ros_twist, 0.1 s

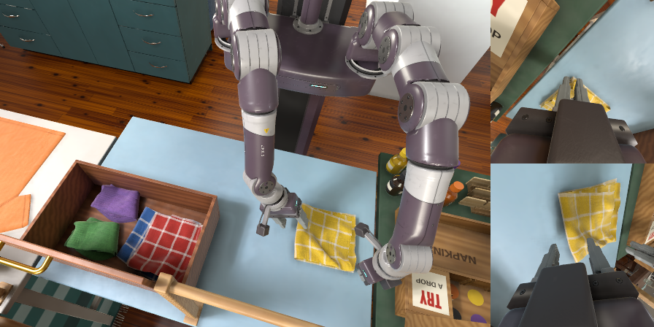R 461 95 862, 0 49 -87, -3 87 49, 56. L 549 300 869, -8 -1 -100, 58 -82 -4, 13. Base. Camera 810 39 1657, -53 -14 -84, -27 96 1

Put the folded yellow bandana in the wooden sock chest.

right_twist: {linear: {x: -0.001, y: 0.059, z: -0.064}, angular: {x: 0.00, y: 0.00, z: 0.00}}
right_gripper: {position: 0.056}
left_twist: {linear: {x: 0.000, y: 0.000, z: 0.000}, angular: {x: 0.00, y: 0.00, z: 0.00}}
left_gripper: {position: 0.013}
cmd_vel: {linear: {x: 0.000, y: 0.000}, angular: {z: 0.00}}
